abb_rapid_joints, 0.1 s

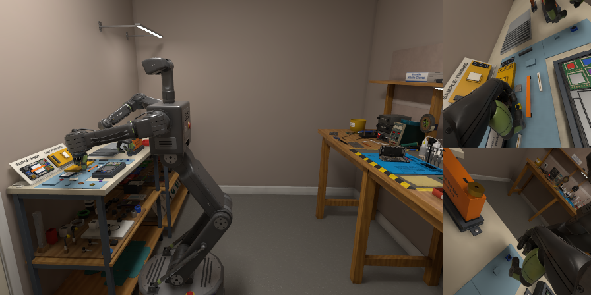R joints 104 36 -120 102 -60 96 38, 357 -219 45, 0 -1 -100, -93 -36 1, 9, tips 17 30 107, 18 64 107, 6 43 74, -10 40 66, -22 39 60. L joints 80 23 -95 84 84 -44 -4, 524 -22 6, 0 0 -100, -43 90 0, 9, tips 17 -30 106, 18 -64 107, 6 -44 74, -10 -40 66, -22 -39 60. Torso joints 429. Base. Camera -300 1425 518, 4 -97 -25, -100 -4 -1
T_ROB_R: MoveAbsJ [103.6,36.2,-120.4,102.3,-60.4,95.9,37.5], vmax, fine, tool0;
T_ROB_R: g_MoveTo 8.7;
T_ROB_R: Set_thumb [17.5,30.1,106.5];
T_ROB_R: Set_index [17.8,64.3,107.3];
T_ROB_R: Set_middle [6.4,43.4,74.5];
T_ROB_R: Set_ring [-9.7,40.1,66.3];
T_ROB_R: Set_little [-21.7,38.9,59.9];
T_ROB_L: MoveAbsJ [80.3,23.0,-94.6,83.7,84.3,-43.7,-3.9], vmax, fine, tool0;
T_ROB_L: g_MoveTo 8.8;
T_ROB_L: Set_thumb [17.3,-30.2,106.4];
T_ROB_L: Set_index [17.8,-64.4,107.5];
T_ROB_L: Set_middle [6.2,-43.8,74.4];
T_ROB_L: Set_ring [-9.8,-40.3,66.1];
T_ROB_L: Set_little [-21.6,-39.3,59.7];
Set_torso [428.9];
Set_base [0.0,0.0,0.0];

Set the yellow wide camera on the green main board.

T_ROB_R: MoveAbsJ [100.9,39.4,-120.5,100.4,-57.3,90.0,47.3], vmax, fine, tool0;
T_ROB_R: g_MoveTo 8.9;
T_ROB_R: Set_thumb [17.5,30.3,106.5];
T_ROB_R: Set_index [17.7,64.4,107.4];
T_ROB_R: Set_middle [5.8,43.4,74.4];
T_ROB_R: Set_ring [-9.8,40.1,66.5];
T_ROB_R: Set_little [-21.0,38.8,59.7];
T_ROB_L: Set_thumb [17.4,-30.1,106.4];
T_ROB_L: Set_index [17.8,-64.5,107.6];
T_ROB_L: Set_middle [6.2,-44.1,74.1];
T_ROB_L: Set_ring [-9.9,-39.5,66.2];
T_ROB_L: Set_little [-21.5,-39.4,59.7];
